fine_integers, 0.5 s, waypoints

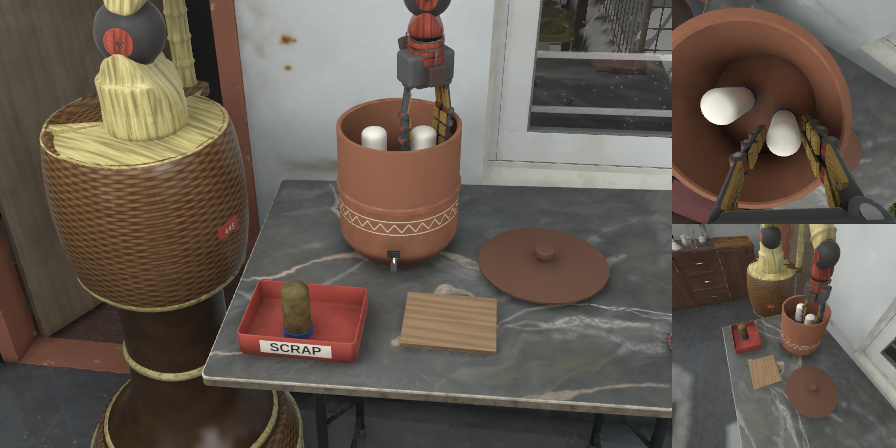R 521 214 222, -1 0 -100, 59 81 0, 57. Camera 1055 -973 890, -44 71 -55, 86 50 -4
52136,21355,22167,-9745,-29816,25,5725

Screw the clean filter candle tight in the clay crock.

52118,21320,22162,7822,-30371,-12,5726
